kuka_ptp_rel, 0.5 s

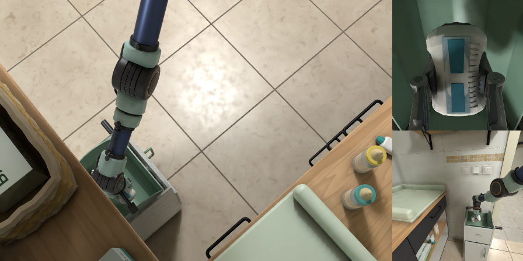R joints 64 37 23 0 -60 -64, 209 -440 612, -1 0 -100, 0 -100 0, 39. Torso joints 327. Base. Camera 540 -368 2084, -21 16 -96, 65 76 -2

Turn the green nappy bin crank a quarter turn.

PTP_REL {A1 0.04, A2 -0.35, A3 0.76, A4 -0.01, A5 -0.45, A6 -0.05}
GRIP(70.1)
